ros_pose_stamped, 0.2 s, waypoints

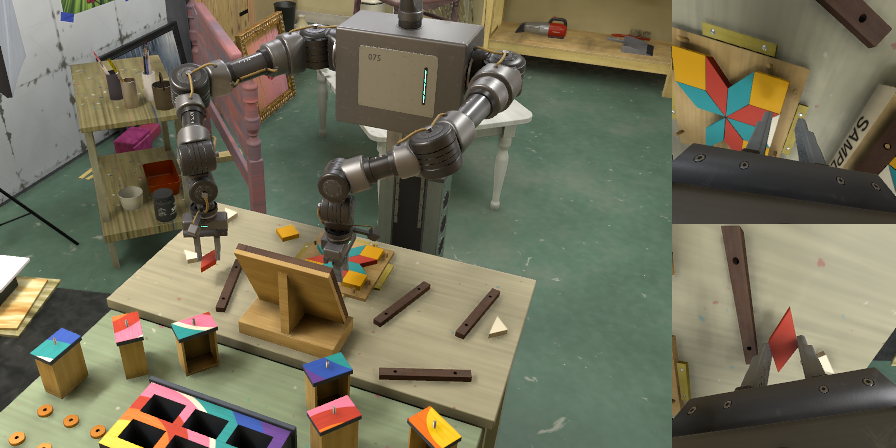R 556 -350 889, 1 0 -100, 49 -87 1, 36. L 476 -5 887, -14 0 -99, 99 6 -14, 33. Base. Camera 1756 538 1948, -77 -33 -55, -40 91 1
right_pose: {position: {x: 0.5565, y: -0.3497, z: 0.8889}, orientation: {x: 0.967, y: 0.254, z: 0.005, w: 0.003}}
right_gripper: {position: 0.0360}
left_pose: {position: {x: 0.4765, y: -0.0050, z: 0.8868}, orientation: {x: -0.686, y: -0.725, z: 0.048, w: 0.048}}
left_gripper: {position: 0.0327}
base: {forward: 0.0000, left: 0.0000, turn_left: 0.000}

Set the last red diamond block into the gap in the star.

right_pose: {position: {x: 0.4684, y: -0.2446, z: 0.8882}, orientation: {x: 0.952, y: 0.306, z: -0.001, w: -0.001}}
right_gripper: {position: 0.0326}
left_pose: {position: {x: 0.5511, y: 0.1028, z: 0.8876}, orientation: {x: -0.639, y: -0.768, z: 0.028, w: 0.032}}
base: {forward: -0.0003, left: 0.0000, turn_left: 0.000}
